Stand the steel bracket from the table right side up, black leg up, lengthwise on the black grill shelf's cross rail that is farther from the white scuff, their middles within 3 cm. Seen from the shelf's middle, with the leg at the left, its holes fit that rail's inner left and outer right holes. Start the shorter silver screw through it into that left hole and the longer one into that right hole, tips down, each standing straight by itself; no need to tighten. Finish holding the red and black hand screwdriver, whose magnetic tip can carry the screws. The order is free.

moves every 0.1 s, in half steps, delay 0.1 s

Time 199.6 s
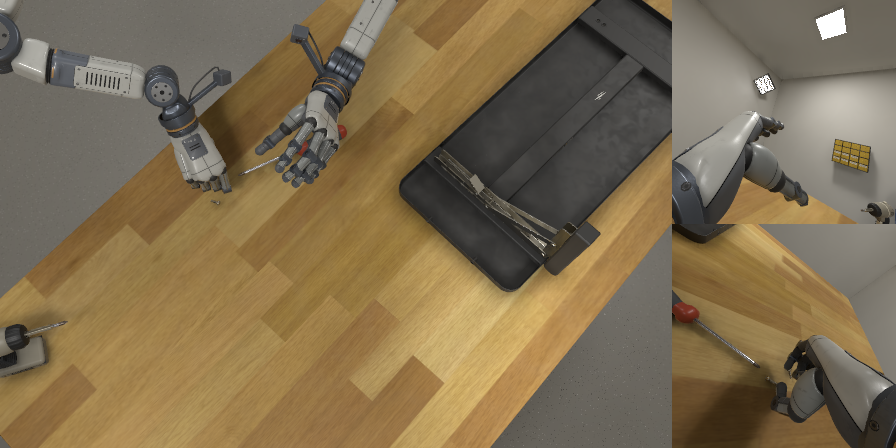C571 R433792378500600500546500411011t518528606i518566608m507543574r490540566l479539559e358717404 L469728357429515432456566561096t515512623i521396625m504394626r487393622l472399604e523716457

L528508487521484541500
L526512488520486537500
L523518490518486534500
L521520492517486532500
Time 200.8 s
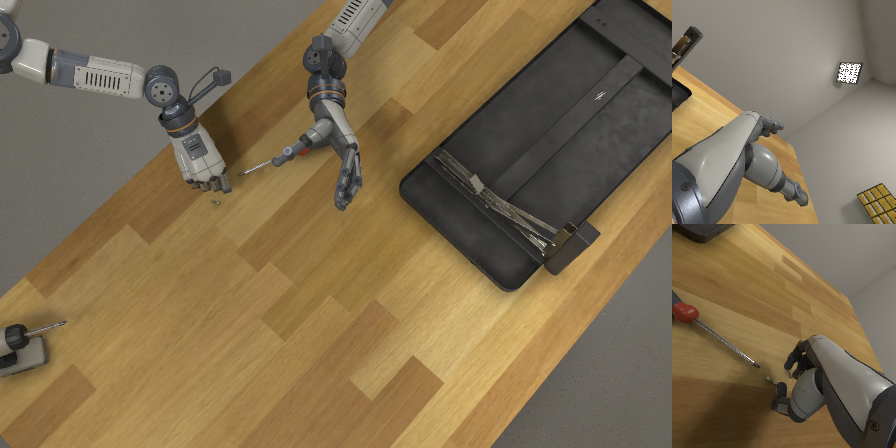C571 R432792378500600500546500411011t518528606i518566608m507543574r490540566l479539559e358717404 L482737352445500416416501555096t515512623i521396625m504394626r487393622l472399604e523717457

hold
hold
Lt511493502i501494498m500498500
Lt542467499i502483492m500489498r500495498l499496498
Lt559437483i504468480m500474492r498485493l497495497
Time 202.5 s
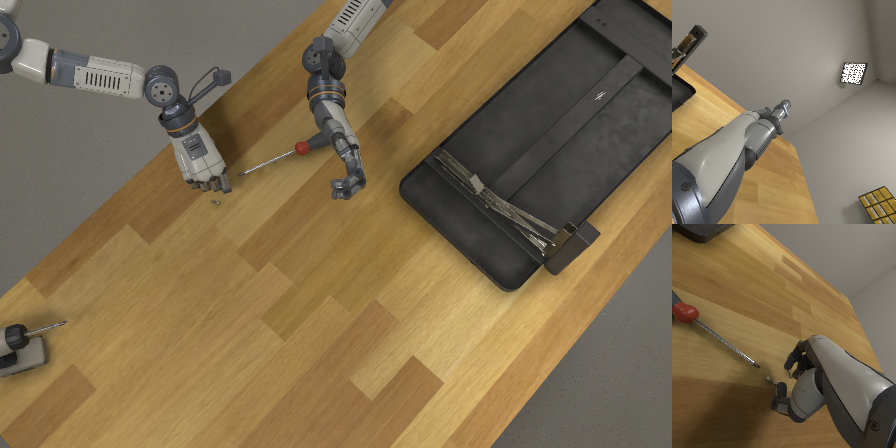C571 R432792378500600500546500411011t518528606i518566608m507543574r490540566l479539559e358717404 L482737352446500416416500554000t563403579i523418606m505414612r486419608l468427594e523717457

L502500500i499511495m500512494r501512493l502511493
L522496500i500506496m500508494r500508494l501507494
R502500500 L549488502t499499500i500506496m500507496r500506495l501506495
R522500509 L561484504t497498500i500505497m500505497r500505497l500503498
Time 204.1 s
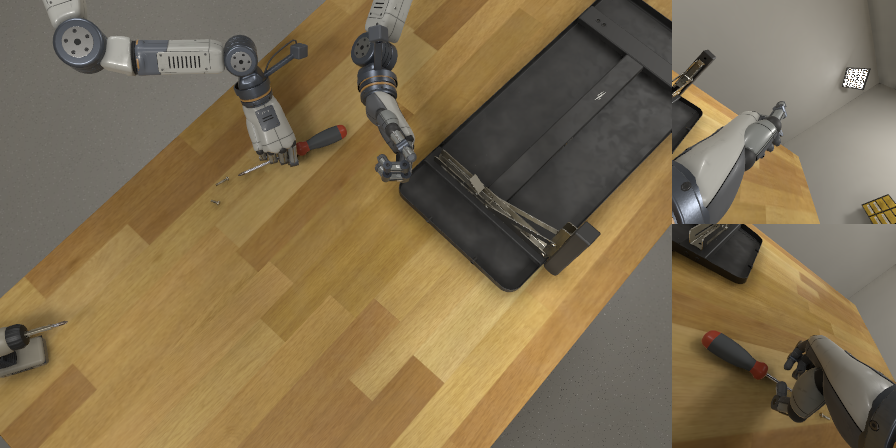C571 R465792391499600500541501409010t518529606i518565608m507543575r490540566l479539559e387732412 L504732353446500416416500554000t554400578i522442588m505440593r488443590l471445581e525710465

Li500502498m500502498r500501498
R500502500 Li500501498m500501498r500501498l500501499
R502516502e501516508 Li500501498m500501498
R504536501e503534520 Lt508503502i500499501m500499500r500501498l500503496
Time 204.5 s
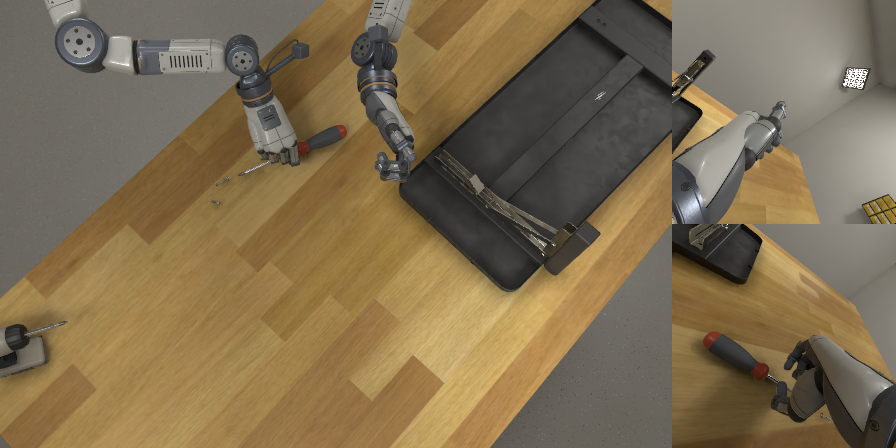C571 R465792391500600500541500409010t518529606i518565608m507543575r490540566l479539559e387732413 L503732353446500416416500554000t554400578i522444585m505443590r488445588l471445580e525710465

R504538501e503530520 Lt509504502l500504495
R502528502 Lt508504501
R500516500
Lt502501500
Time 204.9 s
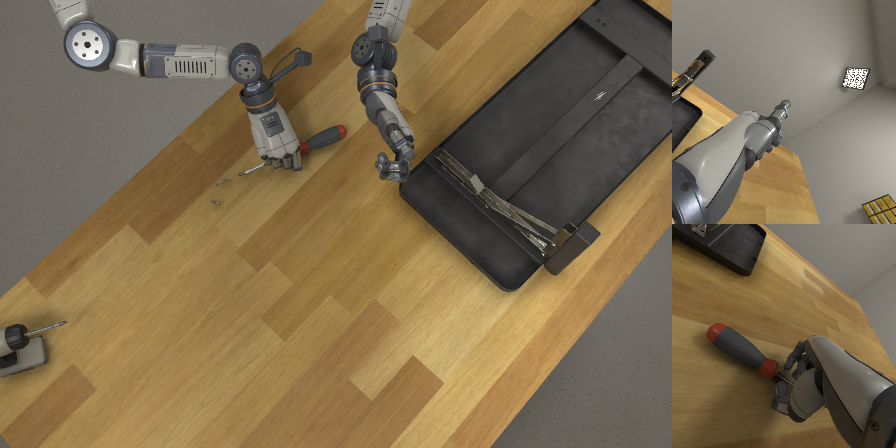C571 R465799391499600500541500409010t518529606i518565608m507543575r490540566l479539559e388737416 L503732353446500416416500554000t562403580i522443586m505442590r488446586l471449575e525710465

hold
Rt500503500i501497500
Rt500504500i501495500
hold
Rt500503500i500495500
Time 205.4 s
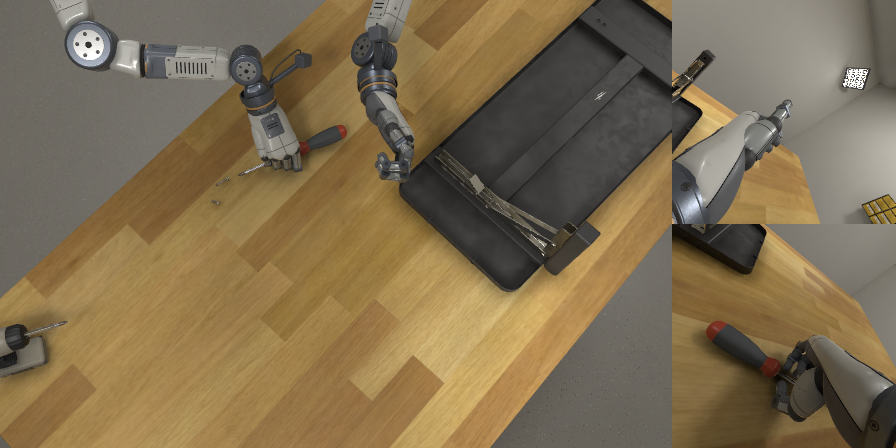C571 R465800391499600500541500409006t518531606i518562608m507543575r490540566l479539559e388738416 L503732353446500416416500554000t564404580i522443586m505442590r488446586l471450574e525710465

Ri500495500
Ri500495500
Rt500502500i501495500
Rt500503500i501495500
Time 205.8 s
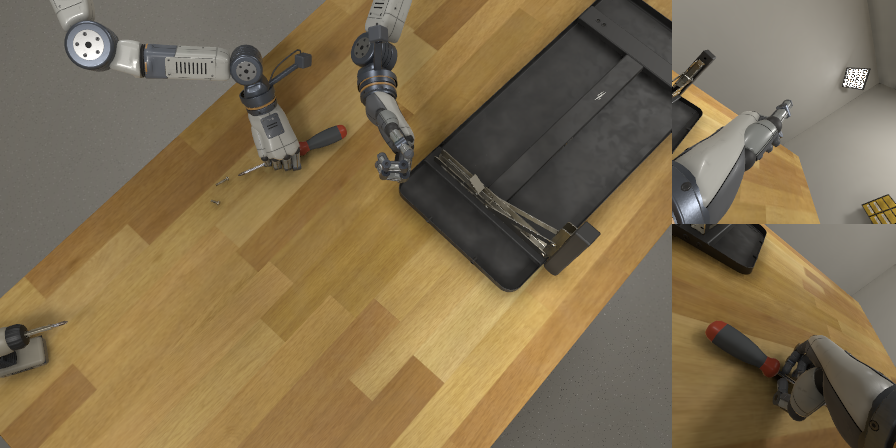C571 R465800391499600500541500409001t518534606i519556608m507543575r490540566l479539559e388738416 L503732353446500416416500554000t564404580i522443586m505442590r488446586l471450574e525710465

Rt500503500
Rt500500499i500498499
Rt501507496i501493495m500500497r500500498l500501499
Rt501513492i502488491r500500497l501500497
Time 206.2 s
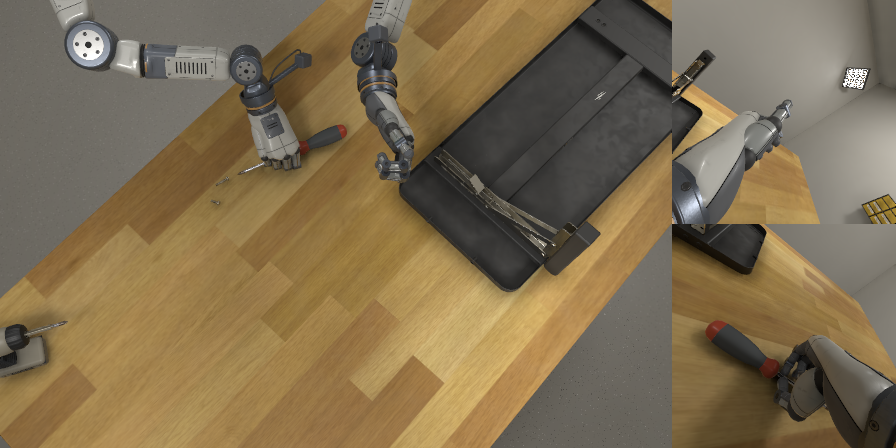C571 R465800391500600500541500409000t518536607i519553608m507543575r490540566l479539559e388737416 L503732353446500416416500554000t564404580i522443586m505442590r488446586l471450574e525710465

Rt502516490i503486490m500500497r500500497l501500497
Rt502515491m500500497r500500497l501501497
Rt502515492i503486491m500500497r500500497l501500498
Rm500500497r500500497l500500498
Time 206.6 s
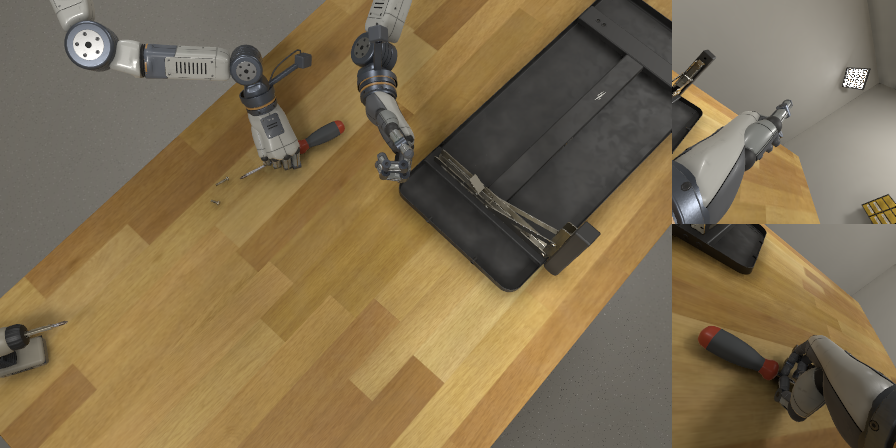C571 R465800391499600500541500409000t518538604i520552607m507543570r490540562l479540556e388738416 L503732353446500416416500554000t564404580i522443586m505442590r488446586l471450574e525710465

Rm500500497r500500497l500500498
hold
R500498500m500500497r500501498l500501498
R500494500
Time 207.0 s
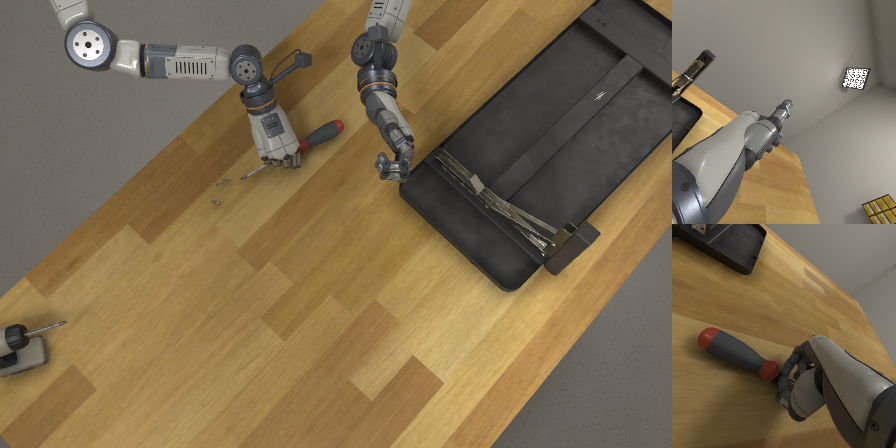C571 R465800391500600500541500409000t517538605i519552607m507544567r490540559l479540553e388737416 L503732353446500416416500554000t564404580i522443586m505442590r488446586l471450574e525710465

R500490500m500500497r500501498l500501498
R500490500
hold
Ri504485489m500501499r499501499l500501499
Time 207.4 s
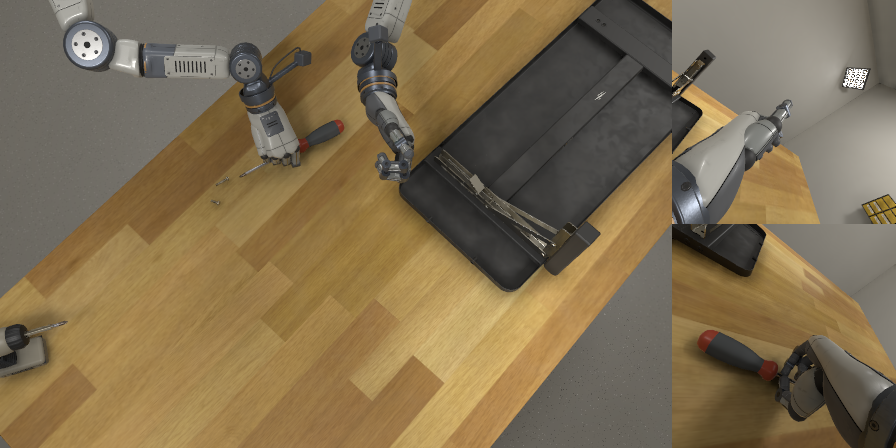C571 R465798391500600500541500409000t517538605i519552608m507544564r490541557l478541551e388737416 L503732353446500416416500554000t564404580i522443586m505442590r488446586l471450574e525710465

R500498500
hold
Rr500502500
hold
R500500500502500498500t504519488i505481485r500501500
R500498500503500493500t504521486i505480483
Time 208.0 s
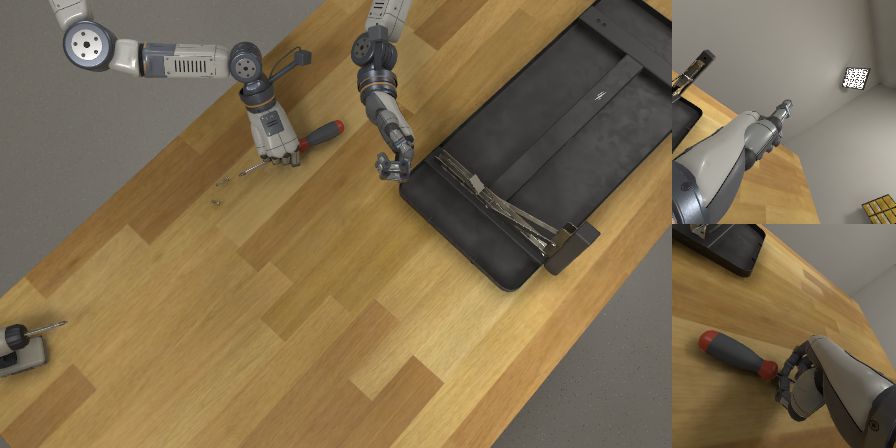C571 R465798391500600500541500409000t517538605i519552608m507545563r490543556l478542551e388737415 L503732353446500416416500554000t564404580i522443586m505442590r488446586l471450574e525710465

R500498500503500491500
R498498500505500491500
R498498498504500489500
R500498498504500489500
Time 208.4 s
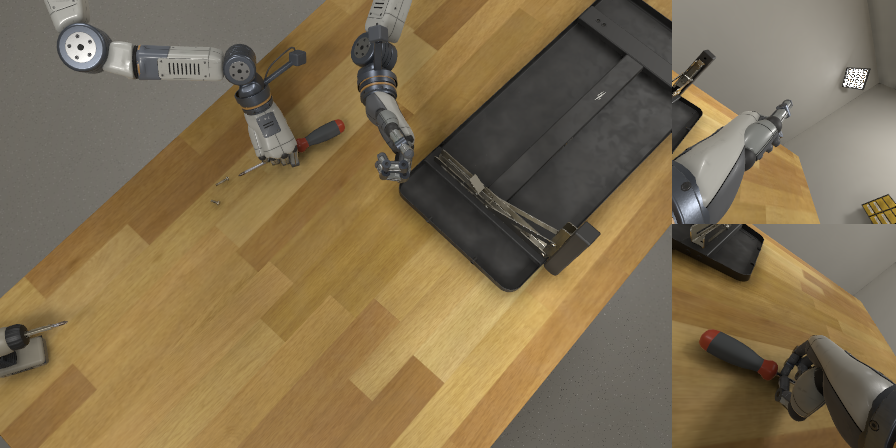C571 R465797391506600503541500409000t517538605i519551608m507545563r490543556l478542551e385737415 L503732353446500416416500554000t564404580i522443586m505442590r488446586l471450574e525710465

R500498500505500491500
R500498500505500491500
R500498500503500491500
hold
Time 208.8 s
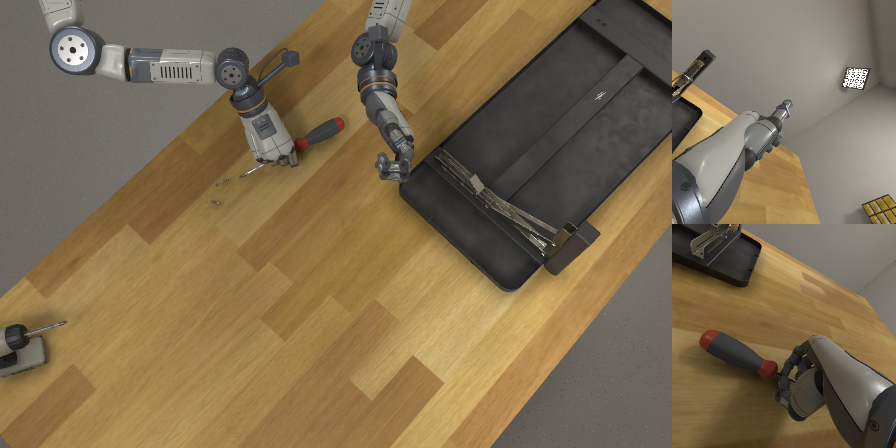C571 R466797391513599506541500409000t517538605i519551608m507545563r490543556l478542551e382738414 L503732353446500416416500554000t564404580i522443586m505442590r488446586l471450574e525710465

hold
R497490492506502487500 Li500494507m500494508r500495508l500496506
R495478485510506476500 Li501477518m500475520r499477520l498482516
R495474483510506472500
